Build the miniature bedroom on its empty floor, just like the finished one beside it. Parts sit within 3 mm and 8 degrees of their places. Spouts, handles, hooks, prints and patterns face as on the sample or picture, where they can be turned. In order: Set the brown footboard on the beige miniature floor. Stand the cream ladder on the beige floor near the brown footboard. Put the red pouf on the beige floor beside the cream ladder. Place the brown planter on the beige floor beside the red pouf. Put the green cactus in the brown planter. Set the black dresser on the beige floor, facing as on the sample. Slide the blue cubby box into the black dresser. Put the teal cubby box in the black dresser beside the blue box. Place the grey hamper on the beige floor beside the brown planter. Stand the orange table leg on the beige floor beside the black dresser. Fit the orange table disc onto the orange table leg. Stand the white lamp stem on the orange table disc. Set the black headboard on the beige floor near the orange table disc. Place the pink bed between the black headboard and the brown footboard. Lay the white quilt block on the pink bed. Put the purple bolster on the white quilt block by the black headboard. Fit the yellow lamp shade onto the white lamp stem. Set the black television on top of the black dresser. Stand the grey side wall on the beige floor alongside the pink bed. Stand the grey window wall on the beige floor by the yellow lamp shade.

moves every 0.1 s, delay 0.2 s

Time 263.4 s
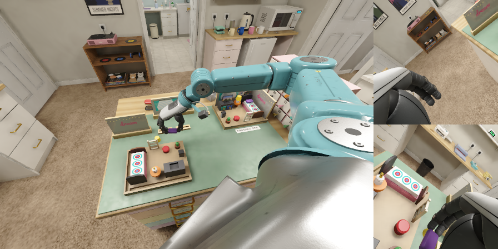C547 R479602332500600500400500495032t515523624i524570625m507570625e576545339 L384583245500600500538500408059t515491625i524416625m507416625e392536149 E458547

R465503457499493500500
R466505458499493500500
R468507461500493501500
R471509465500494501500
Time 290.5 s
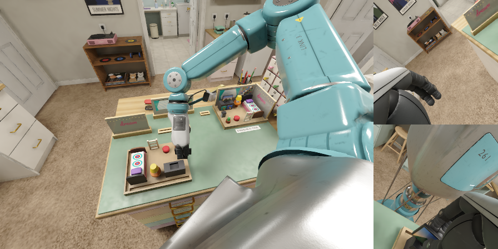C547 R493598310500600500507499400001t515538624i524554626m507555625e548513342 L384583245500600500538500408059t515491625i524416625m507416625e392536149 E458547

R488505492500488501500
R492507494500492500500e484509502
R495508496500495500500e491511503
R498507499e495509502
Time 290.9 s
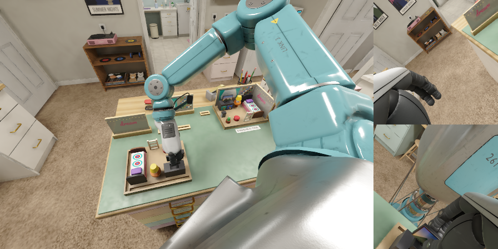C547 R488601306500600499523499403001t515538624i524554626m507555625e538515343 L384583245500600501538500408059t515491625i524416625m507416625e392536149 E458547

R499503500t503513496i498493497
hold
hold
hold
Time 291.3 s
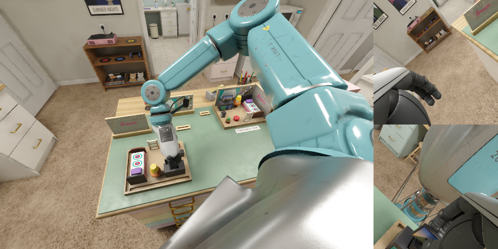C547 R488603306500600499524499403001t516538624i524554626m507554625e536518343 L384584245500600501538500408059t515491625i524416625m507416625e392536149 E458547

R501501500499501500500
R501502500497501501500
R500502500496502501500
R500501500497502501500
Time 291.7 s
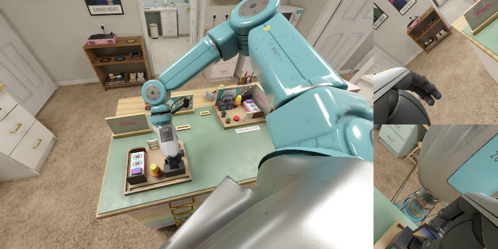C547 R488603306499600497523497403001t516538624i524554626m507554625e537519344 L384584245500600501538500408059t515491625i524416625m507416625e392536149 E458547

R501502500
hold
R500502500
R500502500
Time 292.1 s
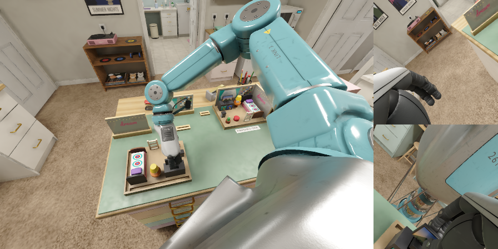C547 R488604306498600495521495402001t516538624i524554626m507554625e538520344 L384584245500600501538500408059t515491625i524416625m507416625e392536149 E458547

R500503500
R500503500
R500503500
R500503500
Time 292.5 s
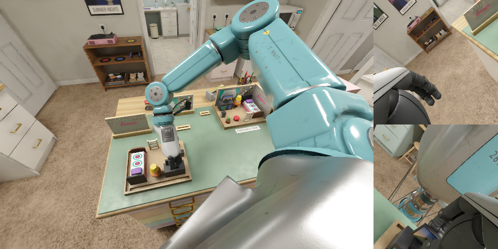C547 R488605306498600495521495402001t516538624i524554626m507554625e538521344 L384584245500600501538500408059t515491625i524416625m507416625e392536149 E458547

hold
hold
hold
R500502500
R500504500
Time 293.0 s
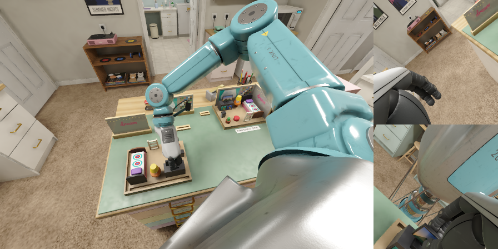C547 R488606306498600495521495402001t516538624i524554626m507554625e538521344 L384584245500600501538500408059t515491625i524416625m507416625e392536149 E458547

R500504500
R500503500
hold
hold
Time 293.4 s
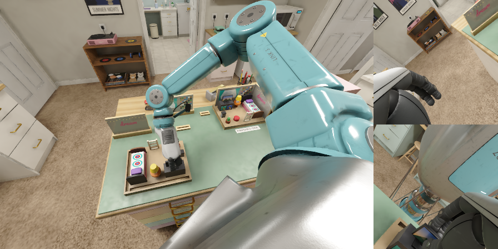C547 R488607306498600495521495402001t516538624i524554626m507554625e537522344 L384584245500600501538500408059t515491625i524416625m507416625e392536149 E458547

Rt501509497i498495498m499495497
Rt500503499i499498499m500498499
Rt500499500i500501500m500501500
Rt500499500m500501500
Rt500498500i500502500m500502500
Rt500498500i500502500m500503500
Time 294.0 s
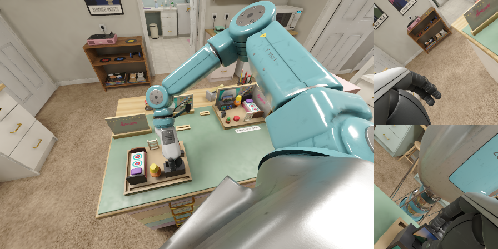C547 R488607306498600495521495402005t515536624i524556626m507556625e537522344 L384584245500600501538500408059t515491625i524416625m507416625e392536149 E458547

Rt500494500i500507500m500506500
Rt500495500i500506500m500506500
Rt500497500m500504500
hold
hold
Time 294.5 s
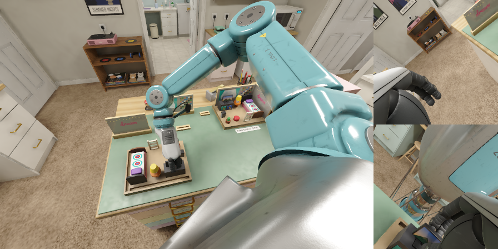C547 R488607306498600495521495402016t515531624i524562626m507562625e537522344 L384584245500600501538500408059t515491625i524416625m507416625e392536149 E458547

R500495500
R500489500
R500482500
R500477500
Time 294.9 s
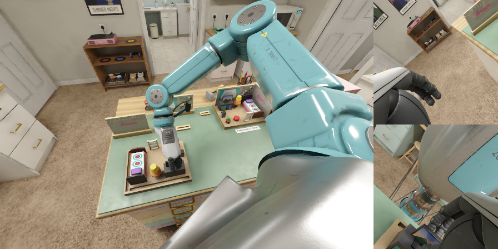C547 R488605306499600495521495402016t515531624i524563626m507562625e538521344 L384584245500600501538500408059t515491625i524416625m507416625e392536149 E458547

R499473502500503500500
R498472504500507500500
R498473508500511500500
R498475511499515500500
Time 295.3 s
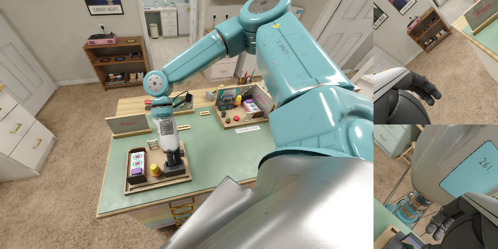C547 R487594307498600495517496401016t515531624i524563626m507562625e543516343 L384584245500600501538500408059t515491625i524416625m507416625e392536149 E458547

R497476512499517500500
R497476512500517500500
R497476512500517500500
R497476512500517500500
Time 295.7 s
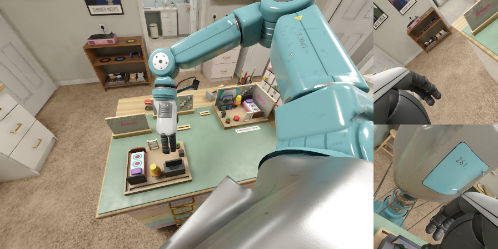C547 R486583312497600495493495400016t515531624i524563626m507562625e552512341 L384584245500600501538500408059t515491625i524416625m507416625e392536149 E458547

R497478511500516500500
R497481510500514500500
R498484508500512500500
R498487506500509500500
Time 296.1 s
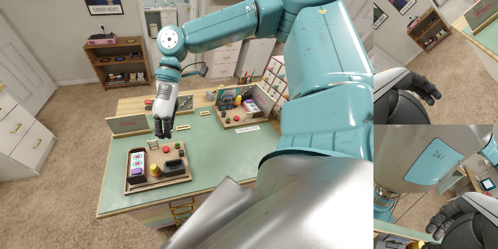C547 R485574317496600496470495405016t515531624i524563626m507562625e559510339 L384584245500600501538500408059t515491625i524416625m507416625e392536149 E458547

R499492504500505500500
hold
hold
hold
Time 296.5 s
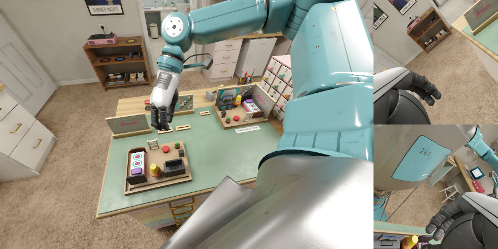C547 R484570318495600496462495408016t515531624i524563626m507562625e561509338 L384584245500600501538500408059t515491625i524416625m507416625e392536149 E458547

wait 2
R500500501500501500500
R502500503501502499500e503497498
R505499507502504499500e505495496
R507498511502506498500
R510498515503508498500
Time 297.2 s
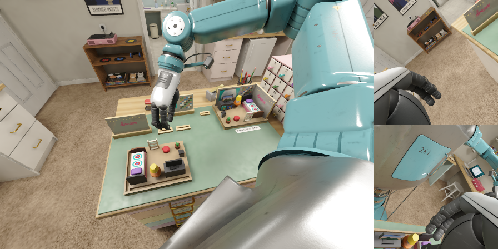C547 R485570320496600498459497409016t515531624i524563626m507562625e563508338 L384584245500600501538500408059t515491625i524416625m507416625e392536149 E458547

R512498518503510498500
R515497520503512498500e520498492
R517497522504514498500e521499491
R519497523504516498500e523501490
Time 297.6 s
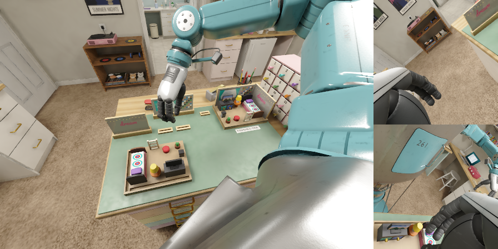C547 R491569327499600502446501416016t515531624i524563626m507562625e569508335 L384584245500600501538500408059t515491625i524416625m507416625e392536149 E458547

R521498523503517498500e525503489
R523498523502518498500e525507489
R523500522501519498500e526512490
R522501521500520499500e526515490
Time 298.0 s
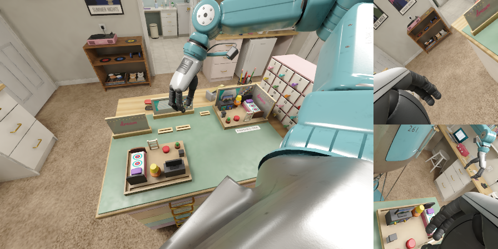C547 R501568339503600506424507435016t515531624i524563626m507562625e580509331 L384584245501600501538500408059t515491625i524416625m507416625e392536149 E458547

R521503519500520500500e524517490
R519506517499520501500e521521491
R515508514497519501500
R510510512495518502500
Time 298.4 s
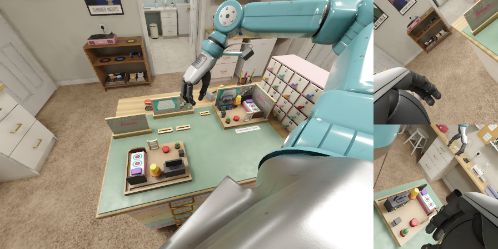C547 R509569346504600504410506457016t515531624i524563626m507562625e591518327 L384584245501600501538500408059t515491625i524416625m507416625e392536149 E458547

R504512509495517502500
R498512506495516502500e506529500
R492512504494514503500e502533503
R486512502494512503500e495533507
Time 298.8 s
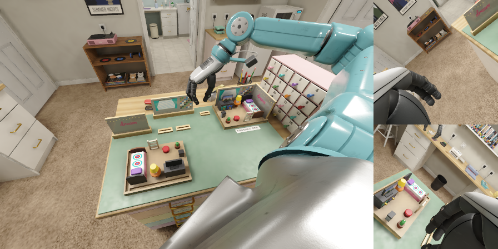C547 R511574350501600496402500481016t515531624i524563626m507562625e595530326 L384584245500600501538500408059t515491625i524416625m507416625e392536149 E458547

R480511500494510502500e491531509
R475509497495508502500e486527511
R470505496496506502500e482521513
R467503494496505501500e477517515
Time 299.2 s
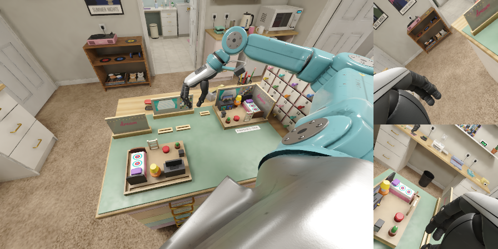C547 R502579349496599487400496496016t515531624i524563626m507562625e592543329 L384584245500600500538500408059t515491625i524416625m507416625e392536149 E458547

R465500493498504501500e476513515
R464498492499504501500e474509515
R464496490500503500500e473505515
R466494490501502500500e472500514
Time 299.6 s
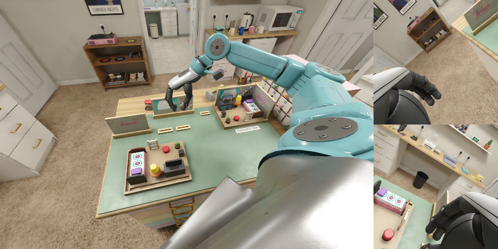C547 R486579346494598483400495504016t515531624i524563626m507562625e581549336 L384584245500600500538500408059t515491625i524416625m507416625e392536149 E458547

R468492490503501500500e473496513
R470491490504501499500e473493512
R472491490504502499500e475492510
R475491491504502499500e478490508
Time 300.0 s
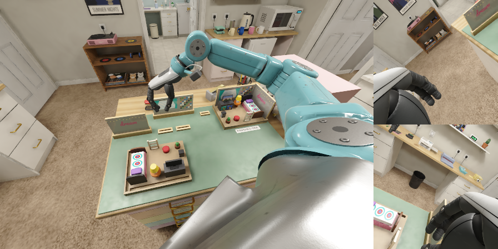C547 R472576341495599488400496506016t515531624i524563626m507562625e569548342 L384584245500600500538500408059t515491625i524416625m507416625e392536149 E458547

R478492492505501499500e481487507
R481492493505501500500e482487506
R484492494504501500500e485489504
R487493495504501500500e487490503
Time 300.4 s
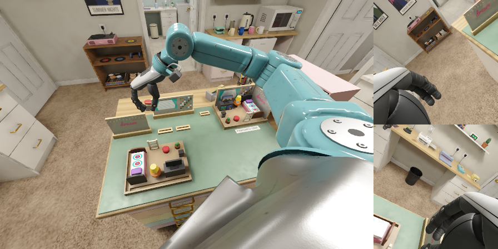C547 R464573339496600494400497507016t515531624i524563626m507562625e560543345 L384584245500600500538500408059t515491625i524416625m507416625e392536149 E458547

R490494497504501500500e490489502
R493496497503501500500
R495497499
R498499499
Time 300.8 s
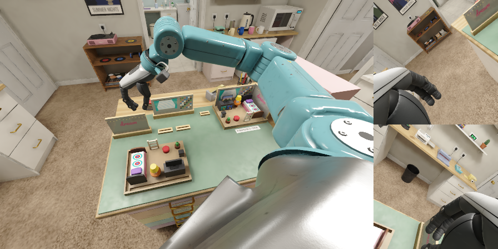C547 R459570337496600499400496509016t515531624i524563626m507562625e555539346 L384584245500600501538500408059t515491625i524416625m507416625e392536149 E458547

hold
hold
R498495501500503500500t500499500m500501500
R495491503500506500500i500501500
R493491505500510499500
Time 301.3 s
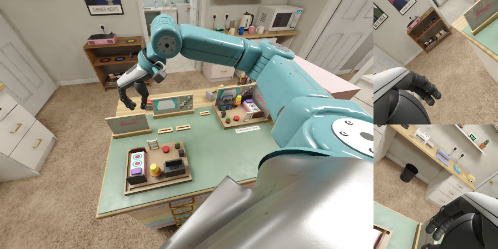C547 R459570337496600500400496509016t515531624i524563626m507562625e554539346 L384584245500600501538500408059t515491625i524416625m507416625e392536149 E458547

R492493507500512499500
R489495508501515500500
R488496509501517500500
R487497509500518499500e483493501
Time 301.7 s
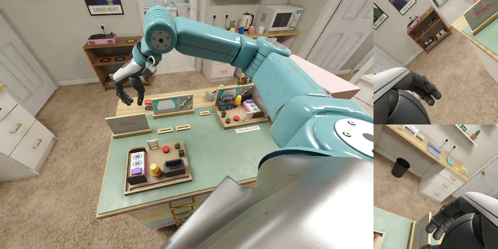C547 R455566340497600500404497528018t515530624i524563626m507563625e549537346 L384584245500600501538500408059t515491625i524416625m507416625e392536149 E458547

R486498509500519499500e480492500
R486499509500519500500e478493499
R487499510500519500500
R487500510500519500500
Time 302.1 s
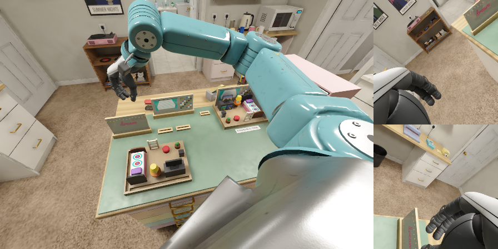C547 R450565343498600501413498550018t515530624i524564626m507563625e540534346 L384584245500600501538500408059t515491625i524416625m507416625e392536149 E458547

R486501510500519500500
R486502509500519499500
R487504509500519499500
R487507510501519500500
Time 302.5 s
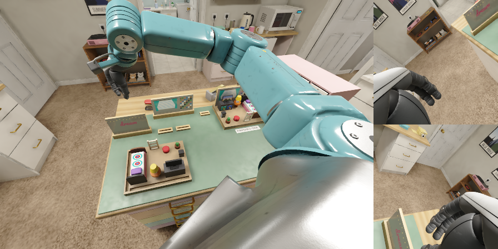C547 R443565348499600501434499575018t515530624i524564626m507563625e530533345 L384584245500600500538500408059t515491625i524416625m507416625e392536149 E458547

R487511510500519500500
R487517510500519500500
R487523510500518500500
R488532509500516500500e479511493
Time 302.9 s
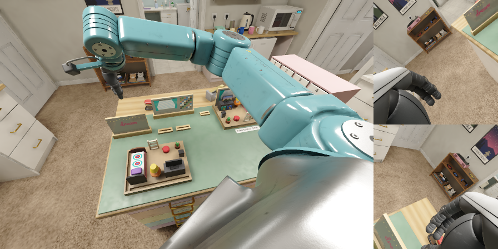C547 R438569352500600500454500589018t515530624i524564626m507563625e520534342 L384584245500600500538500408059t515491625i524416625m507416625e391536149 E458547

R490539507500514500500e482514493
R494538504500509500500
R497534502500504500500
R499526501500502500500
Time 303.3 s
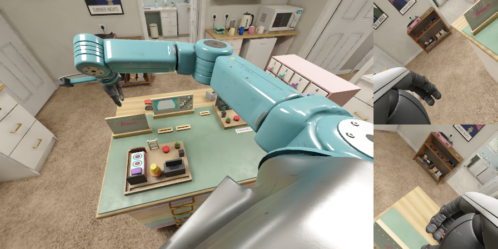C547 R433585355500600500476500597018t515530624i524564626m507563625e512540339 L384584245500600501538500408059t515491625i524416625m507416625e392536149 E458547

R500518501
R500509500
hold
hold
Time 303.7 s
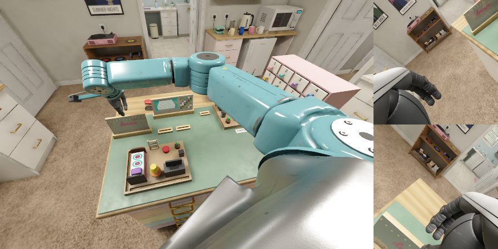C547 R433593356501600500478500598018t515530624i524564626m507563625e512544339 L384584245500600501538500408059t515491625i524416625m507416625e392536149 E458547

R500500500
R500501500
R500506501
R501512501500499501500
R501517500
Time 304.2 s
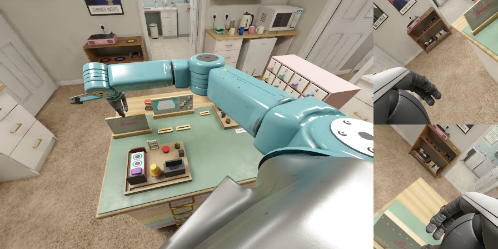C547 R433594355500600500478500598018t515530624i524564626m507563625e512545339 L384584245500600501538500408059t515491625i524416625m507416625e392536149 E458547

R500520500
R499522500
R500523500e497509498
R500521500e497508498
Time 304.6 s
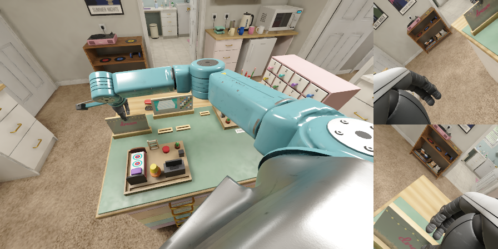C547 R433602356500600500477500597018t515530624i524564626m507563625e512549339 L384584245500600501538500408059t515491625i524416625m507416625e392536149 E458547

R500516500e499506499
R500512500
R500509500
R500505500
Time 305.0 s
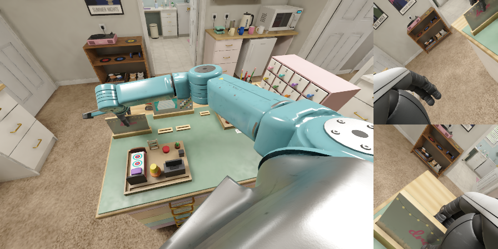C547 R433609356500600500477500597018t515530624i524564626m507563625e512552338 L384584245500600501538500408059t515491625i524416625m507416625e392536149 E458547

hold
hold
Rt500503500i500496500m500497500
Rt500505500i500494500m500495500
Rt500505500i500494500m500495500
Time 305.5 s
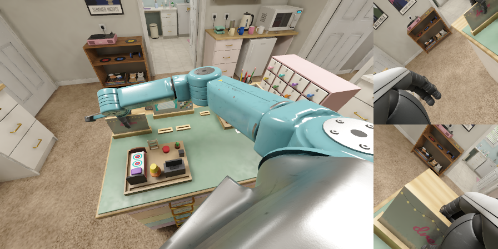C547 R433611356500600500477500597017t515531624i524563626m507563625e512552338 L384584245500600501538500408059t515491625i524416625m507416625e392536149 E458547

Rt500505500i500494500m500494500
Rt500505500i500494500m500494500
Rt499500500i500497500m500494500
Rt500504499i499497499m499499499
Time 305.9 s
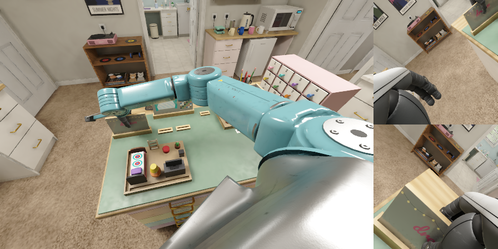C547 R433611356500600500477500597007t515535625i524557626m507557626e512552338 L384584245500600501538500408059t515491625i524416625m507416625e392536149 E458547

Rt501509497i499496498m499498498
Rt501514495i498495497m499496497
Rt501514495i498494497
R500499500i498493498m500494498
R500494500t501512496m500494497
